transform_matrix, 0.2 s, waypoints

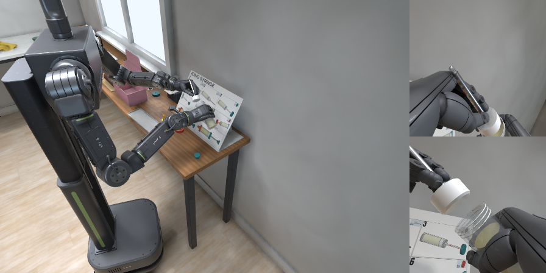R 546 -44 1102, 59 52 -61, 77 -14 63, 0, tips 13 30 102, 18 46 103, 4 35 98, -10 41 100, -23 56 91. L 495 12 1175, 24 -93 -28, -94 -15 -29, 0, tips 14 -33 104, 20 -44 105, 5 -44 106, -9 -36 47, -18 -35 43. Base. Camera 283 -918 1725, 21 74 -64, 96 -27 0
right matrix: -0.246 0.766 0.595 0.546 0.841 -0.136 0.523 -0.044 0.482 0.629 -0.610 1.102; gripper: 0.000; thumb: 0.013 0.030 0.102; index: 0.018 0.046 0.103; middle: 0.004 0.035 0.098; ring: -0.010 0.041 0.100; little: -0.023 0.056 0.091
left matrix: -0.229 -0.944 0.239 0.495 -0.338 -0.154 -0.929 0.012 0.913 -0.294 -0.283 1.175; gripper: 0.000; thumb: 0.014 -0.033 0.104; index: 0.020 -0.044 0.105; middle: 0.005 -0.044 0.106; ring: -0.009 -0.036 0.047; little: -0.018 -0.035 0.043
base: 0.000 0.000 0.000

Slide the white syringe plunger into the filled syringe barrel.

right matrix: -0.246 0.766 0.594 0.545 0.842 -0.135 0.522 -0.044 0.480 0.629 -0.612 1.102; thumb: 0.013 0.051 0.093; index: 0.018 0.039 0.101; middle: 0.004 0.033 0.097; ring: -0.010 0.039 0.099; little: -0.024 0.055 0.091
left matrix: -0.231 -0.942 0.243 0.497 -0.337 -0.157 -0.928 0.007 0.913 -0.296 -0.281 1.173; thumb: 0.012 -0.048 0.098; index: 0.018 -0.038 0.102; middle: 0.004 -0.034 0.100; ring: -0.009 -0.036 0.046
